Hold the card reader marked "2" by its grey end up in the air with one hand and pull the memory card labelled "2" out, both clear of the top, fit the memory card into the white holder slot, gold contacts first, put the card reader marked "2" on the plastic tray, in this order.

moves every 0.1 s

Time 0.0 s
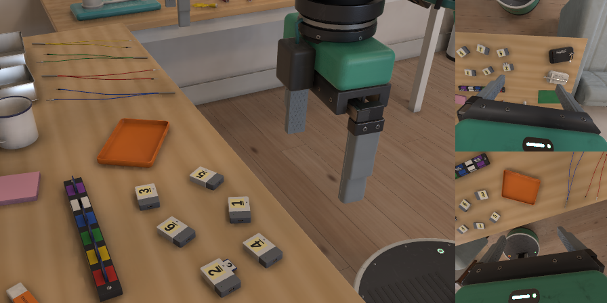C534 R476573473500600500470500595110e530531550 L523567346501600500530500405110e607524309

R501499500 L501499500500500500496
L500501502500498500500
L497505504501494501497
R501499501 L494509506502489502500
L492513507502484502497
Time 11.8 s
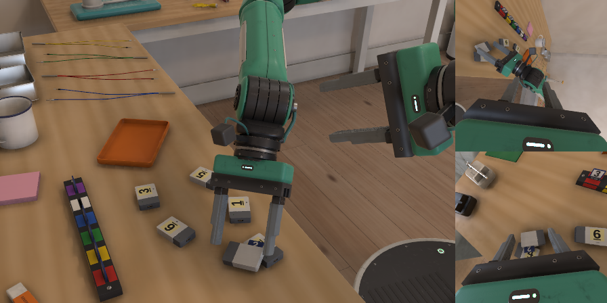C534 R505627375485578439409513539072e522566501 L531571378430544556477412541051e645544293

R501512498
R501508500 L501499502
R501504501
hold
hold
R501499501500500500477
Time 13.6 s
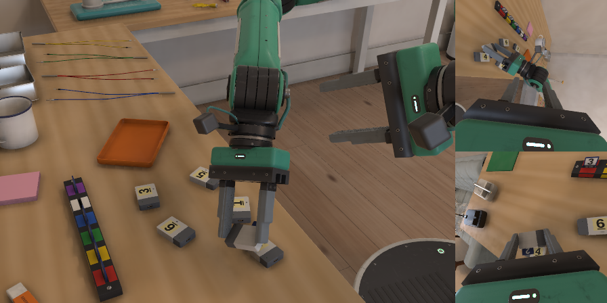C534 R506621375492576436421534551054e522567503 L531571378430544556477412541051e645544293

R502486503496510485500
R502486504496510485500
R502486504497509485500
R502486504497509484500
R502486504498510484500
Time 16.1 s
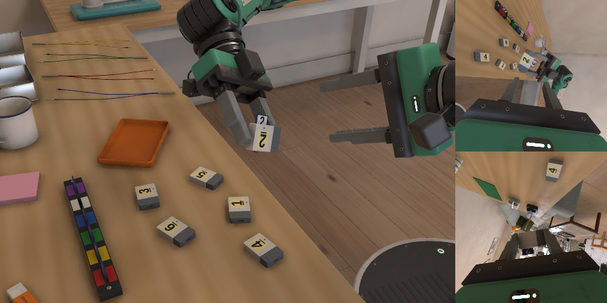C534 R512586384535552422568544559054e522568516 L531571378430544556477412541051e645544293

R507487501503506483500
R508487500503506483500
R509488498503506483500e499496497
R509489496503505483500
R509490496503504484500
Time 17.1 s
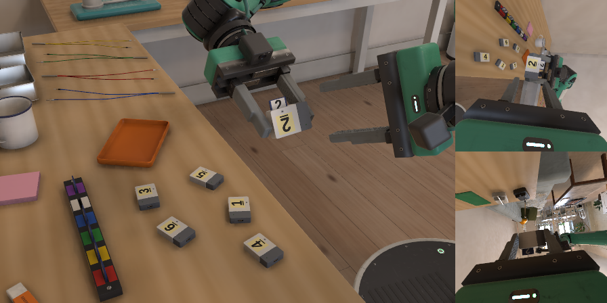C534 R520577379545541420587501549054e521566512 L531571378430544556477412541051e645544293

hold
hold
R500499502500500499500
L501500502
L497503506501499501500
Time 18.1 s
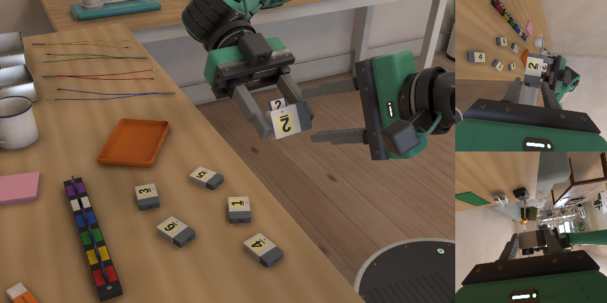C534 R520577379545540420587500549054e521566512 L526575382429543556477411540046e638545294

L498501504
L499500503e495498501
Le496498501
R501499501
hold
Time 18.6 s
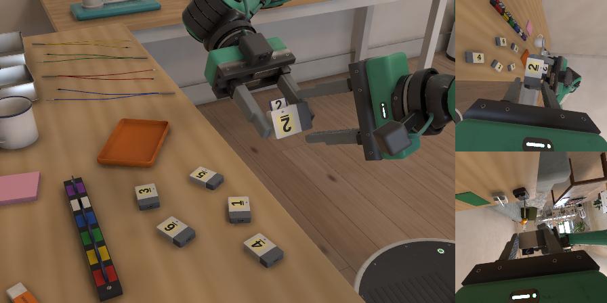C534 R520577379545540420587500549054e522566512 L525576383429543556477411539046e636545294

L501499501500500500479
hold
hold
hold
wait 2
R501498502500500500516
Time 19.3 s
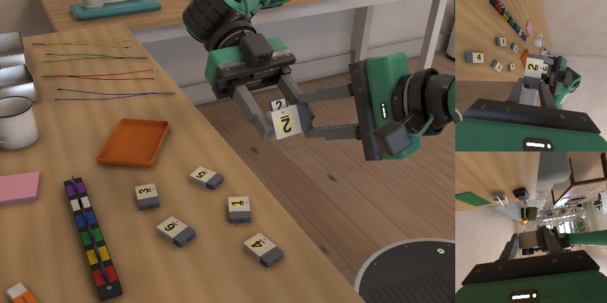C534 R520577379545541420587500549054e522566512 L525576383429543556478411539034e636545294

hold
hold
hold
R499498504
R496495509
R493492514500501501500 L500499503499500500500
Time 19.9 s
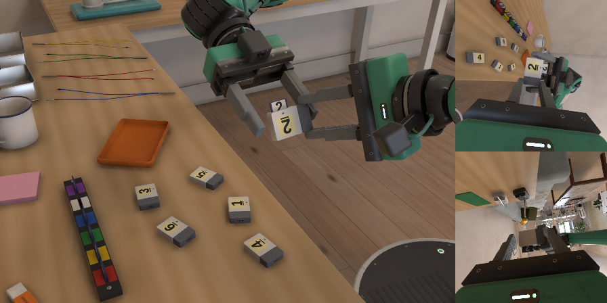C534 R519576381545541420587500549070e521566514 L525576383429543556477411539034e636545294

R491490518501501502500 L500500504498500500500
R490492520504501503497 L500503506495501498500
R490495522508501504497 L499506508492502496500
R490499522512502506491 L498509510489502495500
R490503521514503508500 L498510512487502494500e475487508
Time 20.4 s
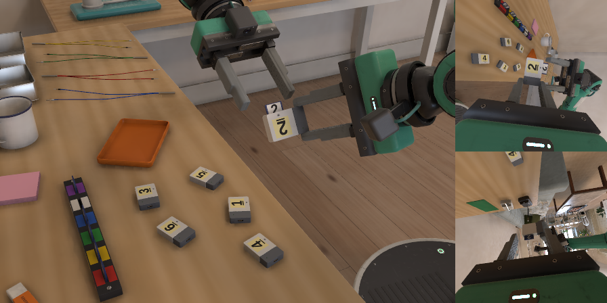C534 R513574391539552424589500547058e521557521 L524579386433553552474417550034e631543296

R492507519514503508489 L497510512487502493500
R494509517515503507500 L497511512486502493500
R495510515515503507489 L497512512486503494500
R496510512515502507500 L498511512486503494500
R498511510515502506494e501477492 L498510511488502494500
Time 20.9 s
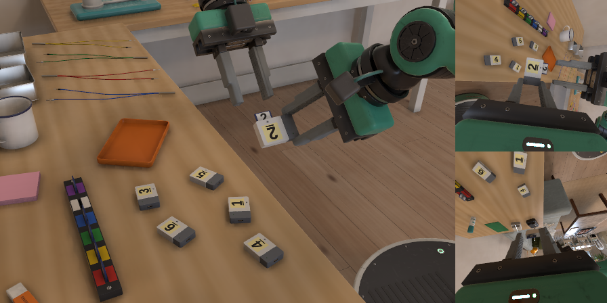C534 R509579399527576441591501542036e521544522 L522585392443572539468437570034e616536302

R499510508513503505500 L498508509489502494500e475487515
R500507506510502504500 L499507508491502495500e480489512
R501505504507501503500 L499504506494501497500e485492510
R501503502504501502500 L500502503496500499500
L501500502
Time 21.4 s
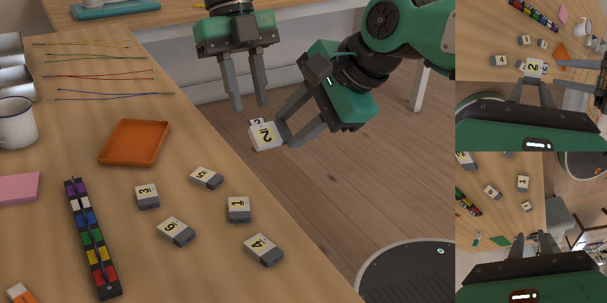C534 R509584402520586453592500539030e521537518 L521589395450581529466450579034e607531307

L501500501500500500500
L501499501
L501499501
hold
hold
R501501497500499500500
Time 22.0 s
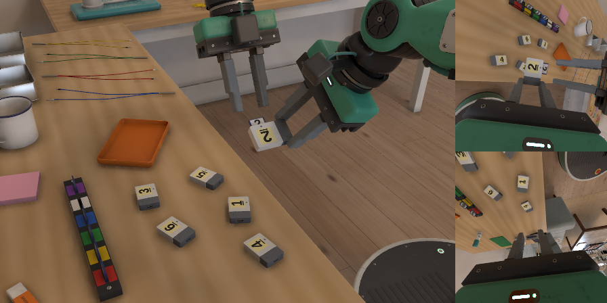C534 R509583402520586453592500539030e521537518 L521589395450581529466450579034e607531308

R502503494499498500500
R504504492
R505504492
R504503494
R503503495
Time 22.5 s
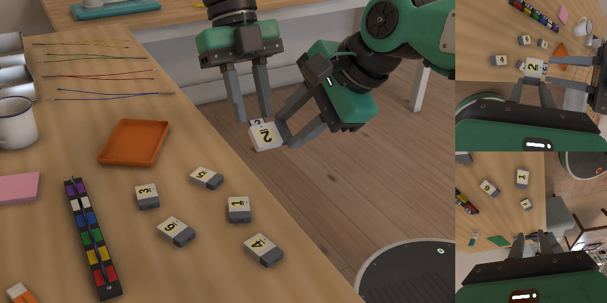C534 R510586398521586453591500541030e521538515 L521589395450581530466450579034e607531308

hold
R502500499
R501499500500500501486
hold
hold
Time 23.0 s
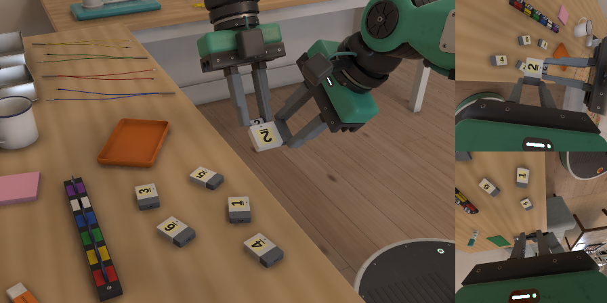C534 R511586397520586453591501541023e521538514 L521589395450581529465450579034e607531308

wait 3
R501498502
R500497504
R499496507
R497494510
R496492512
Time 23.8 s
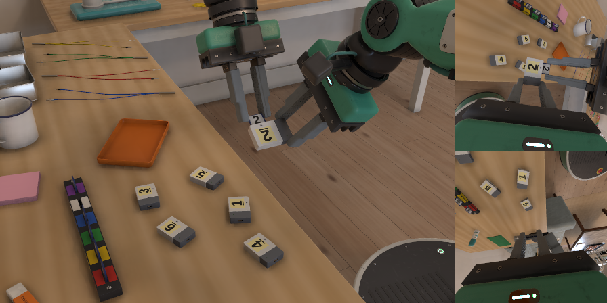C534 R510585399520586453591501541023e521538516 L521589395450581530466450579034e607531308

R495491513
R496492513
R496493512
R497494510
R498495508
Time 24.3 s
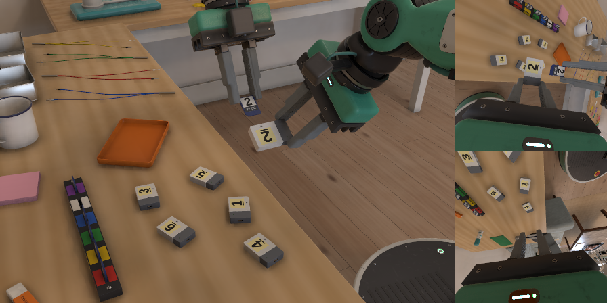C534 R507582404520586453591501540023e521537521 L521589395450581530466450579034e607531308

hold
R500498502
hold
hold
R496498502500498503500 L501500501498502500500
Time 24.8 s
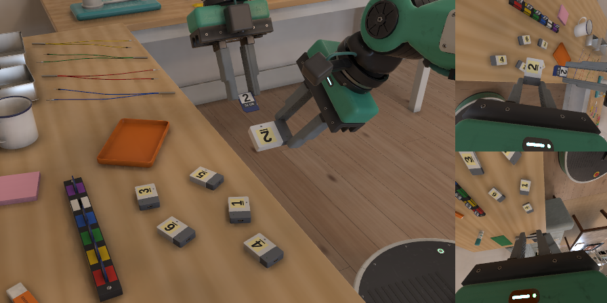C534 R506581406520586453591501541023e521537522 L521589395450581529466450580034e607531308

R489497503500495506500 L501502501496504500500
R482498503500491509500 L501505500494506501500
R477501503500489512500 L501506500493507501500
R475502503500488513500 L502507500492507501500
R475503503501488514500 L502506500492507501500
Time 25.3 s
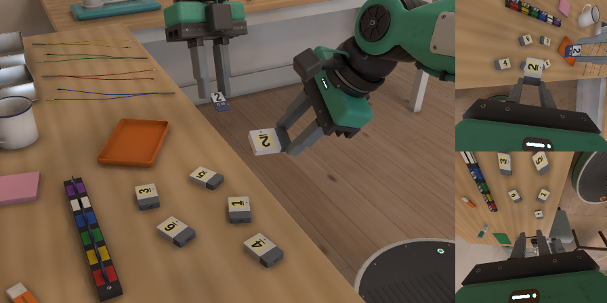C534 R496581407512589456582516555023e521537519 L521592395452584526475459588034e605530309

R475504502502488514500 L501506500492508501500
R475505501502488513500 L501506500492508500500
R475506501502488513500 L501506499492508500500
R475507502502488513500 L501506499492508500500
R476507501503487513500 L501506500492508500500
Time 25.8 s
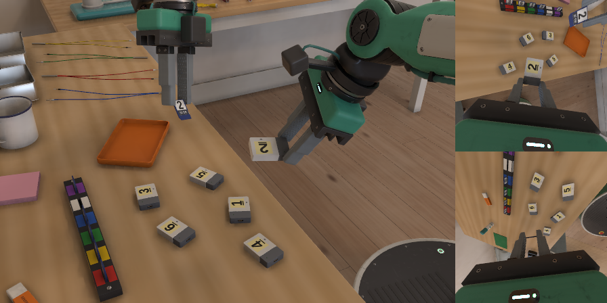C534 R482585407499592460560532573023e521537515 L522596394455587520490473596034e602529311

R476508501503487513500 L502506501492508500500
R476508501503488512500 L502507500493508500500
R476508501504488512500 L501507500493508500500e494497505
R477509500504487512500 L501506500493509500500e493497506
R477510500504487512500 L502505500492509500500e493497506
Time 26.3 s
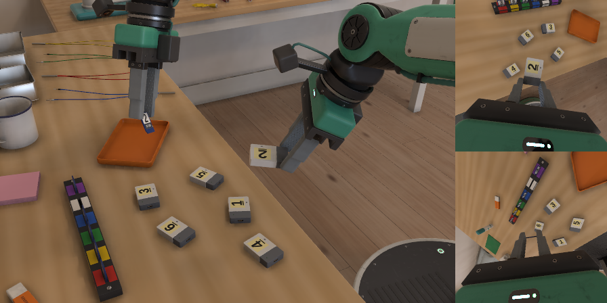C534 R467590407487593465529537588023e521539508 L522600394459590514507488599034e599528314

R477510501505488512500 L502507500492508500500e493500505
R478511501506488512500 L501507500493508499500e493498506
R478512501506487512500 L501505500494507499500e494499505
R479513500506487512500 L501504500495506500500e495500504
R479513500506488512500 L501503500496505500500
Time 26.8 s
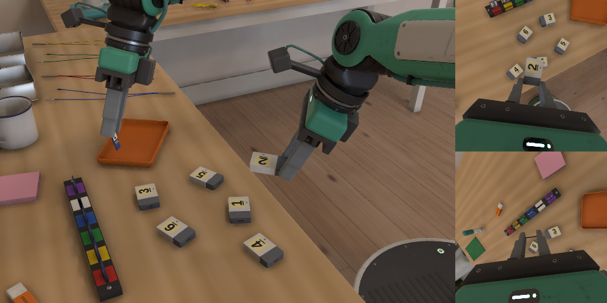C534 R454598407474592471499530595023e521542502 L522604394461592509521499598034e596527316

R480513500506488511500 L501502500497504499500
R481515501507487511500
R481516501507487511500
R483516500508488511500
R484517500508488511500
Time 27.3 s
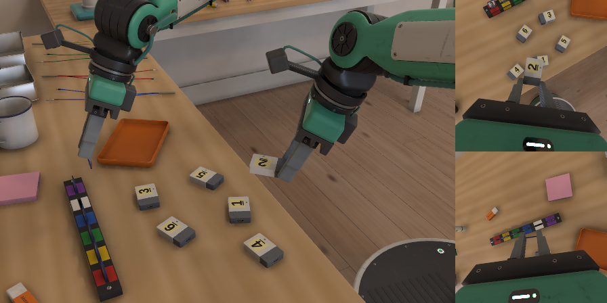C534 R443607407462589476471514595023e522547494 L522604394462592508523501597034e595526317

R487518500508489510500
R488518501507490509500
R491520501505493506500
R494523501503497503500
R497520501 L501499501
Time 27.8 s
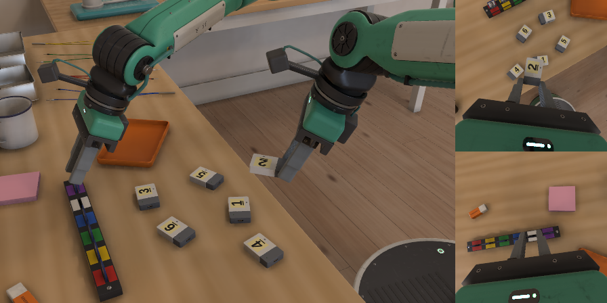C534 R437619406455587479458500591023e523553488 L522604394462592508523501597034e595526317

R499515501
R500507502
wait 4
L501499500
hold
hold
hold
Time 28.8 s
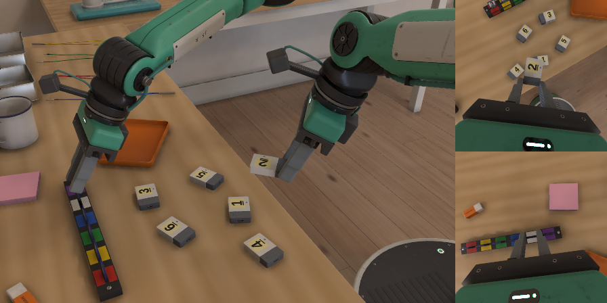C534 R437622407455587479458500591023e523556487 L522604393462592508523501597034e595526317

R502502500500499500500
R502506500
R502506500500499500500
R502503501
R502502501
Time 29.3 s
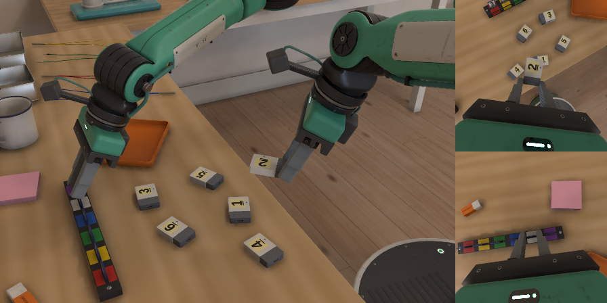C534 R437625406456587478457500590023e524558486 L522604393462592508523501597034e595526317

R502502501
R501502501
R501501501
R502500501
hold
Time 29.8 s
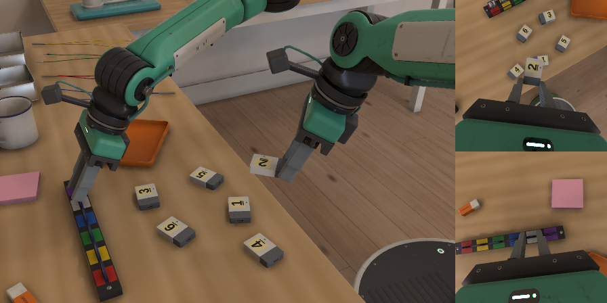C534 R437626406455587478457500590023e524558486 L522604393462592508523501597034e595526317

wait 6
R502501502
R502503502
R502504501
R502503500
R502501501
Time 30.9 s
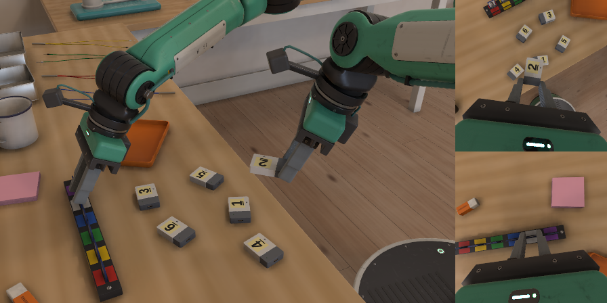C534 R437627406455587478457500590023e524559486 L522604393462592508523501597034e595526317

hold
hold
R502500501500500500510
R502498501500500500509
R501492501
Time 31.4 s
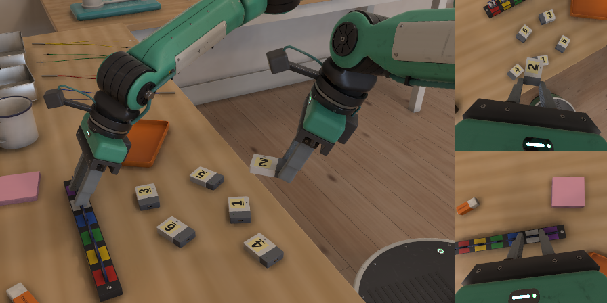C534 R437628406455587478457500590032e524559486 L522604393462592508523501597034e595526317

R501483502500502500500 L500499502
R501475504500503500500 L494499508
R500469507500503500500 L485499515
R497463514500504500500 L475500525
R494458520500506499500 L467502531
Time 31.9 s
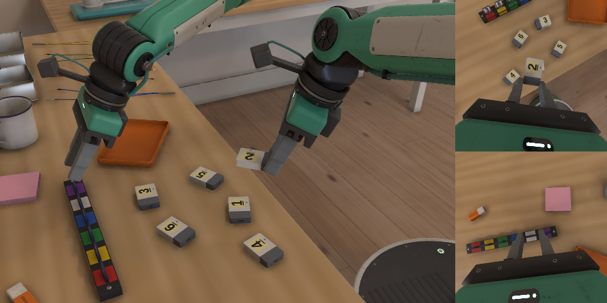C534 R436614409454587481462500592032e522551490 L515605399462592508523501597034e588527323

R492458528500506499500 L464502534e467504536
R490462536500506500500 L465502534
R488467542500506500500 L465502534
R486473545500506500500 L465503533
R485479548500506500500 L465505533
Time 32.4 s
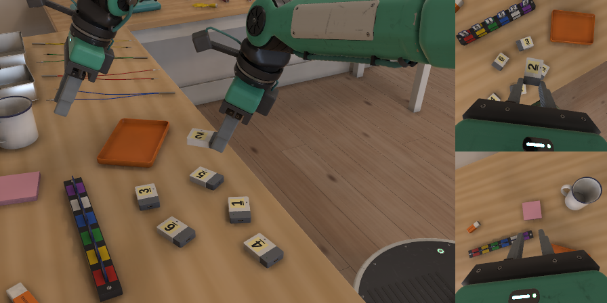C534 R431596426453587486471500596032e521540504 L497606416463592508523501597034e572531343

R485483549500506500500e499492522 L464505533
R485486550500506500500e500493521 L464506533
R484488551500506500500 L465508532
R484492551500507500500 L466510531
R484493550500507500500 L466512530
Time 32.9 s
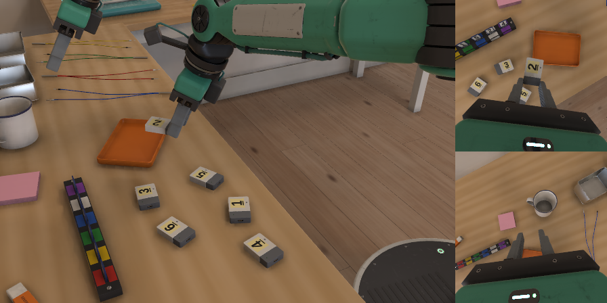C534 R420589456451587492484501599032e521537518 L476612435463593508523501597034e561540367

R486495548500506500500 L467516529
R487496545500505501500 L469520528
R490498536501504501500 L473525524
R493498525501503500500 L479528519
R497498512500502500500 L488526510
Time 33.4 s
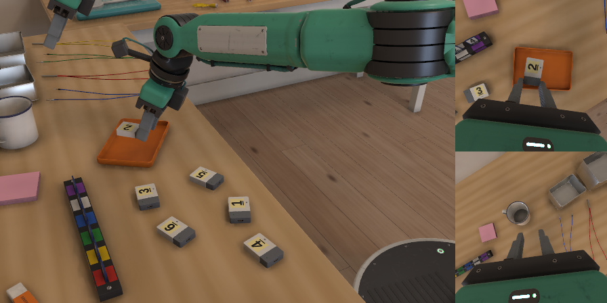C534 R412588478451587496493501600032e522538526 L459624450463593509523500597034e557555396

L495521503
L499515499
L501511499
L502506500
L503504499
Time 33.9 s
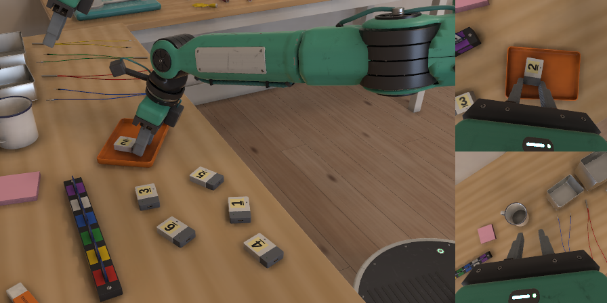C534 R412587479451587496493501600032e522538526 L457633451462592509523501597034e558562402

hold
hold
hold
R502499500 L502500499
hold
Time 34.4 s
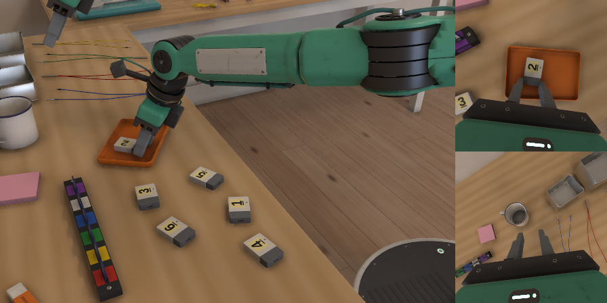C534 R412587479451587496493501600032e522538526 L457633451462592509523500597034e558562402

hold
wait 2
R502498498
hold
R501498498
L503500498
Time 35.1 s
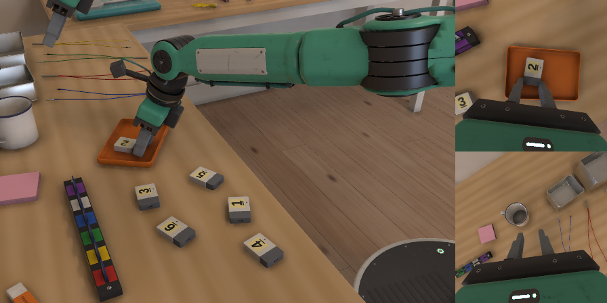C534 R412587478450587496493501600032e522538526 L457633452462592509523501597034e559562403

R502499499
hold
L503500499500500500514
L503499499
L502495499499500500511
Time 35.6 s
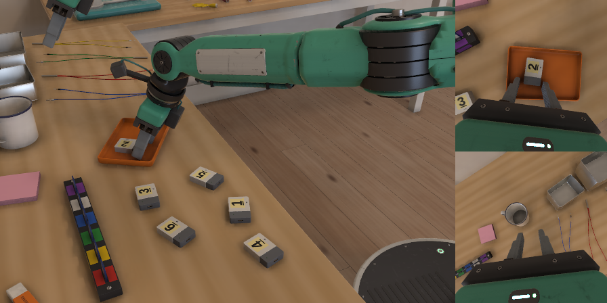C534 R412587478451587496493501600032e522538526 L457633451462592509523500597048e558562402

L502490498
L503484499
L504478498
L506471498501500501505
L507466496
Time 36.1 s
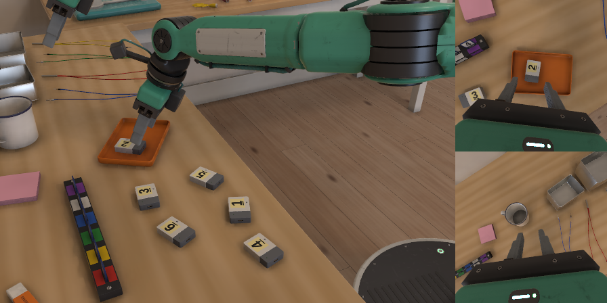C534 R412587478451587496493501600032e522538526 L458622451461592508523501597058e557555397

L511461494
L517457492
L519460490
L518471490500500499500
L514483493500500499503
